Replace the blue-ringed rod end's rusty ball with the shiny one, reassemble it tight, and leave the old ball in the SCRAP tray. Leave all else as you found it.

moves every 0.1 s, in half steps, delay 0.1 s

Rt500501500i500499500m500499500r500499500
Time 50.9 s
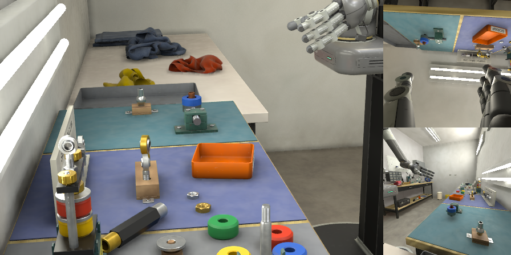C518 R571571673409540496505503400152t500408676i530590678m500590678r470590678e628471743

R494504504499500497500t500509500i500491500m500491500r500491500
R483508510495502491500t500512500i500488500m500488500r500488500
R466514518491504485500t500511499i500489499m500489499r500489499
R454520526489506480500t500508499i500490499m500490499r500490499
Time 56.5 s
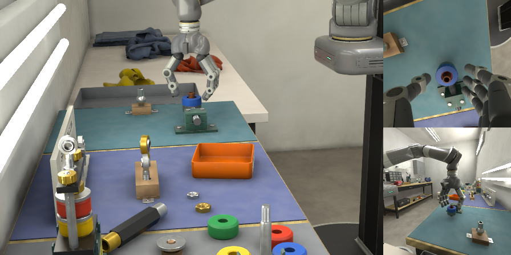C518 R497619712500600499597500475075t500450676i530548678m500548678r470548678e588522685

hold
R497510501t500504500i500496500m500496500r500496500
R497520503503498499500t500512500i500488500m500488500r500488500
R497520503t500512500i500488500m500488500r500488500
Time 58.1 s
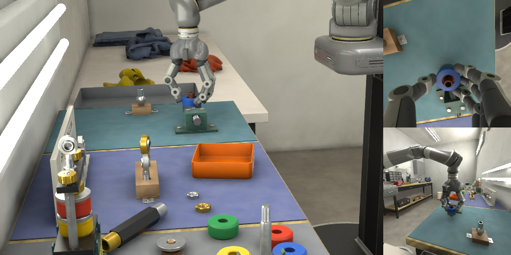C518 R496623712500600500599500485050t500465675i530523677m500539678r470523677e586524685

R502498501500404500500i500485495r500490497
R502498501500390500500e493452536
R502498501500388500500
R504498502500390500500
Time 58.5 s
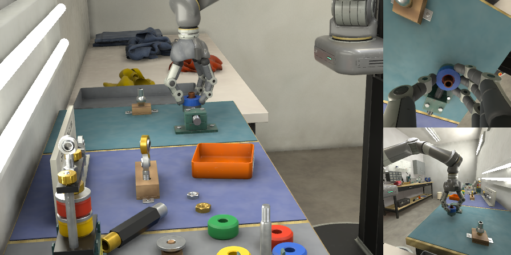C518 R497623712500600501585499552050t500465675i530524677m500539678r470522677e585516691

R504498502498390499500
R504498502498390499500
R503498503500392500500
R503498503500392500500
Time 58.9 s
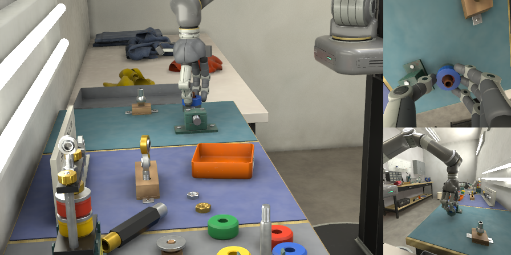C518 R497623711500600500519500598050t500465675i530524677m500539678r470522677e583506701

R503498503500392500500
R501498503498392499500
R501498503498392499500e486478542
R501498503500392500500
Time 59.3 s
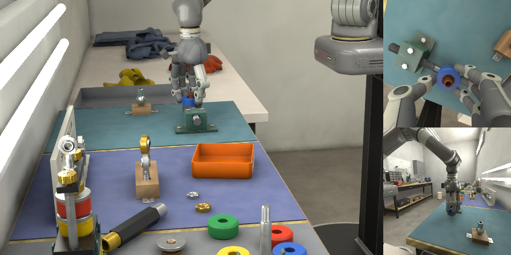C518 R498623712500600500441500581050t500465675i530524677m500539678r470522677e580499711

R501498503500394500500
R500498504501394498500
R500498504501392498500
R499498502498392499500
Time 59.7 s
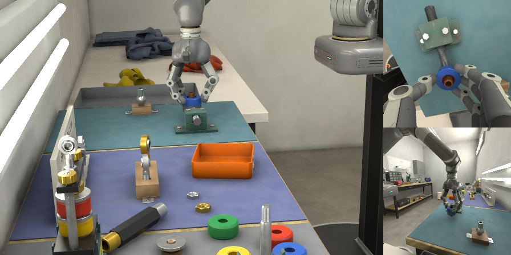C518 R498623712500600501401500511050t500465675i530524677m500539678r470523677e577495720

R498498504498394499500
R499498502501394498500
R499498502501392498500e490496528
R499498502500392500500
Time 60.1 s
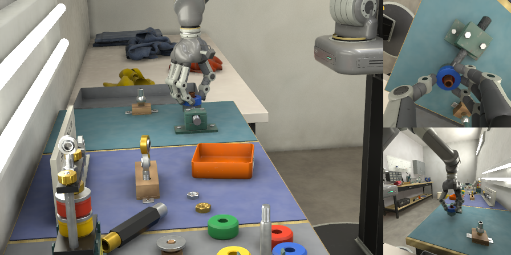C518 R498623713500600500424500435050t500465675i530524677m500539678r470523677e574493729

R499498502500394500500
R499498502501394498500
R498498499501392498500
R500498500500392500500
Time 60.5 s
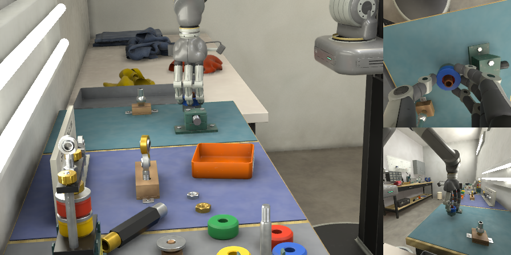C518 R497623713500600500496500400050t500465675i530524677m500539678r470523678e571492736

R500496500500392500500
R500496500502394501500
R500498500502394501500
R500498500500394500500e490502522
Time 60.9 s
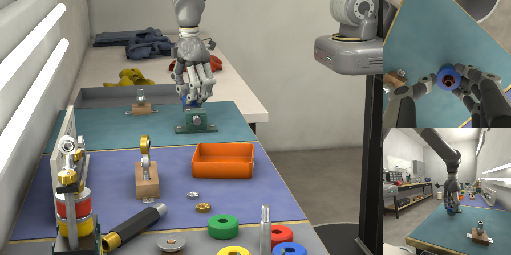C518 R496623712500600500570500429050t500465675i530524677m500539678r470523678e568492743

R500498500501396498500
R502496501500416500500
R502498501500436500500
R502498501500444500500
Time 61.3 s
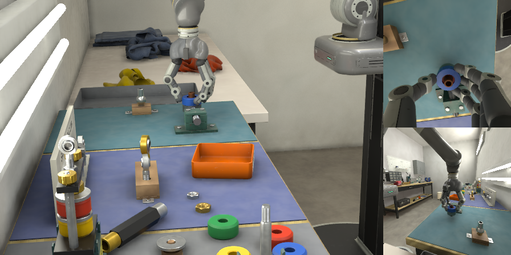C518 R496623712500600500600500492050t500465675i530524677m500539678r470523678e565493748

R504498502500448500500i500486496m500479495r500489496e488504532
R504498502500456500500e477514562
R504498502500464500500e468526582
R501498503500478500500e477522562
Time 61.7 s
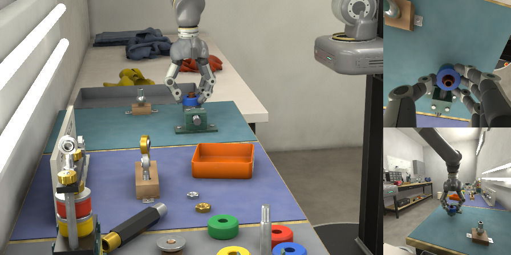C518 R496623712500600500596499528050t500465675i530524677m500539678r470523677e562495756

hold
hold
Rt500526492i500488497m500482496r500491497
R501496503500504500500t500511498i500495499m500492499r500496499
